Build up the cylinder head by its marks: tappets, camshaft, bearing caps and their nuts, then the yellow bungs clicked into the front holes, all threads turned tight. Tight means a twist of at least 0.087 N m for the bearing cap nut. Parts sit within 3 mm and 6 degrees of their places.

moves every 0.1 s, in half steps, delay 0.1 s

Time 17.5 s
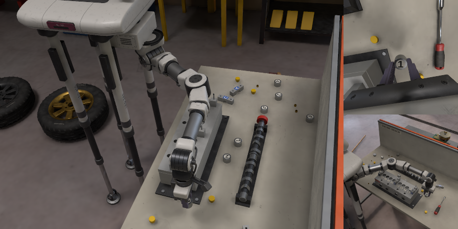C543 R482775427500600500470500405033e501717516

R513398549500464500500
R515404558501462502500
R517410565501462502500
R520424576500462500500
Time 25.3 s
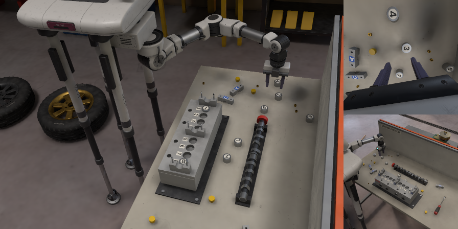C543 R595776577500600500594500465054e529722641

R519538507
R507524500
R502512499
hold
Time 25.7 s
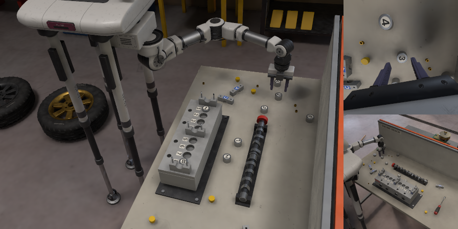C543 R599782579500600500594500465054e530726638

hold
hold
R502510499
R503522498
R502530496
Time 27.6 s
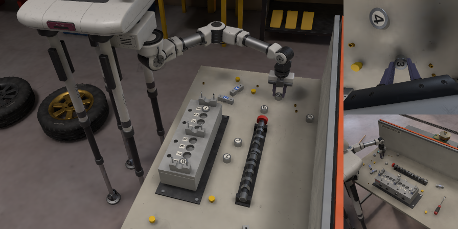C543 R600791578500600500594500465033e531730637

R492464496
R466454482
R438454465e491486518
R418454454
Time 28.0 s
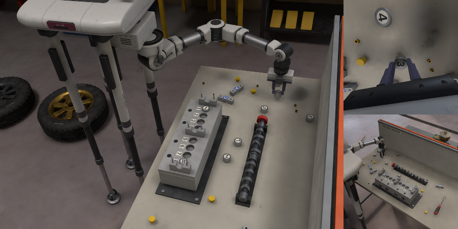C543 R597785576500600500594500465033e530727638

R411456449
R408456449
R408456449
R407456447
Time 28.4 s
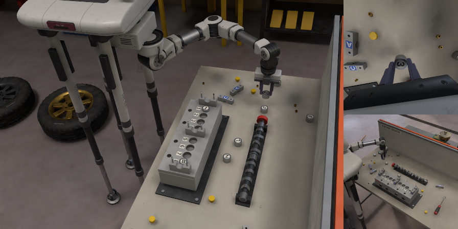C543 R579775565501600500594500465033e528723641

R407456447
R407456447
R408458446
R408456446
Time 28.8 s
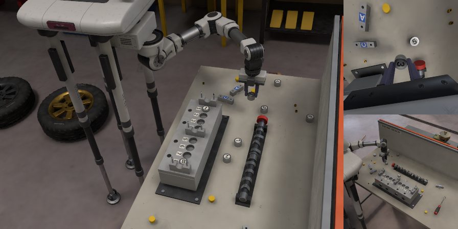C543 R559766554500600500594500465033e529717640

R410456447
R408456449
R407458447
R406462445500500500500
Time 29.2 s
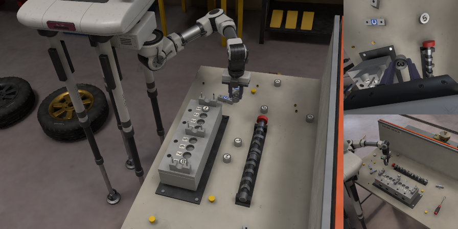C543 R542758544500600500594500465033e532710633

R406470445e518472437
R406484445
R405502444
R406518445
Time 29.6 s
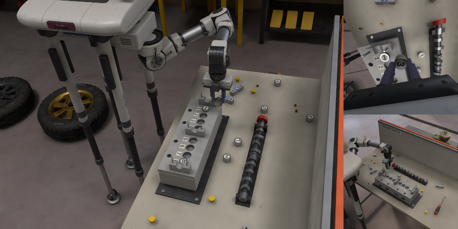C543 R519751531500600500594500465033e536704619

R415530451
R442538467
R472540483
R492530496
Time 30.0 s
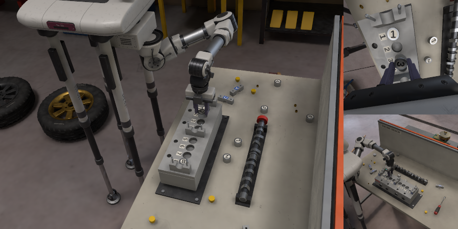C543 R503756521500600500594500465033e539701603

R498516501
hold
hold
R502500499
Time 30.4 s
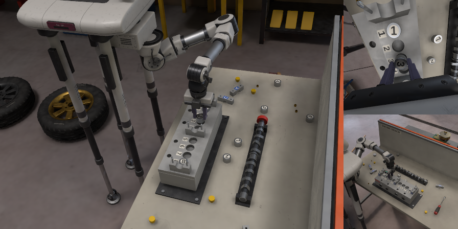C543 R501761520500600500594500465033e540703602

hold
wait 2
R500502500
R501506497
R501510497
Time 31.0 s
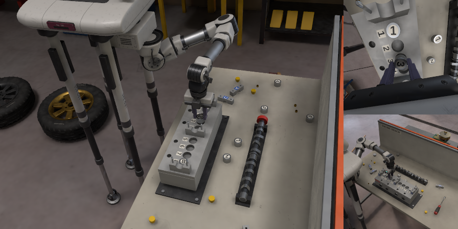C543 R501761520500600500594500465033e540703602

R502510499
R500510500
R500510500
R500514500
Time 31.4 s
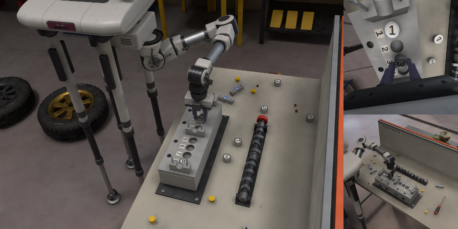C543 R501763519500600500594500465033e540704602

R500514500
R500510500
R500510500
R500508500
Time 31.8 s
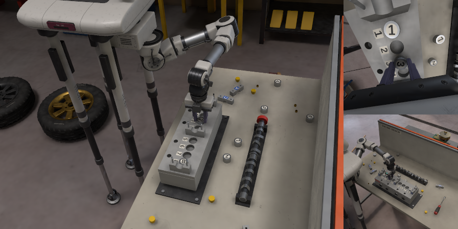C543 R501766520500600500594500465033e540705602

hold
hold
R500502500500500500511
hold
hold
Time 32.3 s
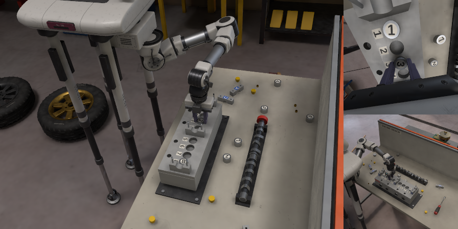C543 R501767520500600500594500465033e540706602

hold
R500490500
R500472500
R513454508500500500510
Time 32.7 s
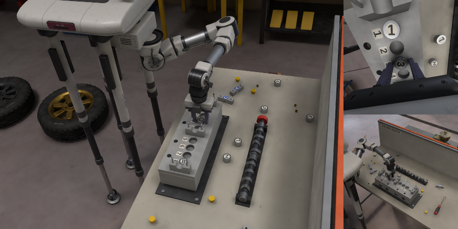C543 R501766520500600500594500465044e540705602

R532440527
R552432542
R564434553
R573446559
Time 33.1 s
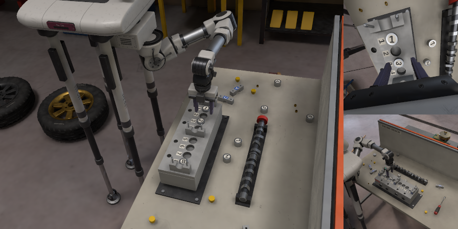C543 R507754524500600500594500465054e538701610

R579462565
R584482569
R587500569e467502580
R587514569e464500572
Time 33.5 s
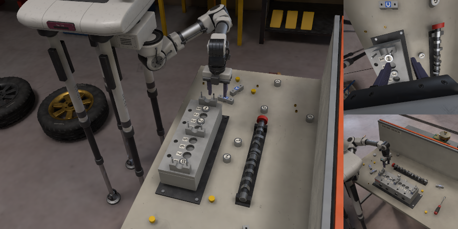C543 R524746538500600500594500465054e532703628

R584524569
R583532567
R583536567
R582536568
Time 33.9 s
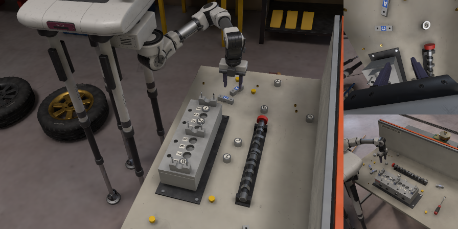C543 R542750553500600500594500465054e526707642

R582536568
R582536565
R582536565
R583536567
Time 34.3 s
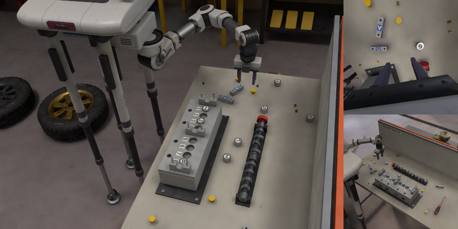C543 R560758568500600500594500465054e521713649

R583536567
R582536565
R581536566
R583534567
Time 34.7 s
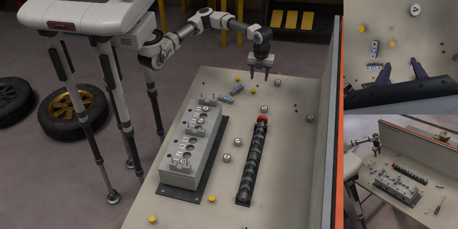C543 R575765581500600500594500465054e520718652

R583536567
R581536564
R580536562
R564536549
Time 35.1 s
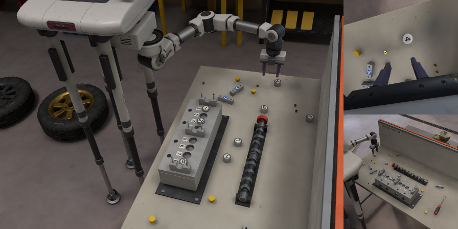C543 R595773598500600500594500465054e521722651

R538540528
R514534507
R504520499
R500510500500500500500
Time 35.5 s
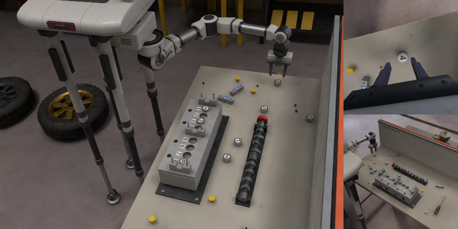C543 R604781605500600500594500465054e524726648

R500504500
hold
hold
hold
